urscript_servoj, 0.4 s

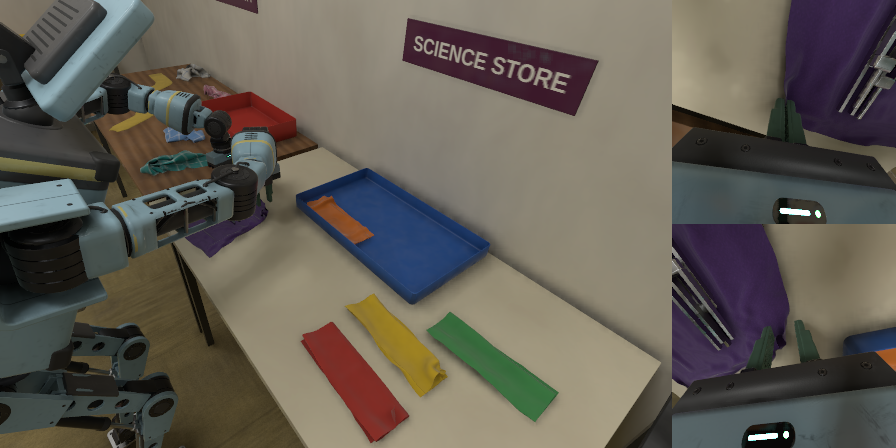R joints 109 -4 -87 51 79 -86 -31, 596 39 36, 1 1 -100, 100 -6 1, 29. L joints 120 37 -108 84 94 -70 -37, 579 228 17, 1 -5 -100, -99 -13 0, 2. Torso joints 373. Base. Camera 105 -842 714, 53 58 -62, 75 -66 2
servoj([1.9102, -0.0753, -1.5173, 0.8912, 1.3859, -1.5017, -0.5400]) # right
rq_move(187) # right
servoj([2.0913, 0.6495, -1.8794, 1.4629, 1.6413, -1.2244, -0.6409]) # left
rq_move(251) # left
set_torso([0.373])
set_base([0.000, 0.000, 0.0000])

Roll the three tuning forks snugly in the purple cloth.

servoj([1.8801, -0.0707, -1.5242, 0.8900, 1.3661, -1.4789, -0.5003]) # right
rq_move(248) # left
set_base([0.000, 0.000, 0.0001])
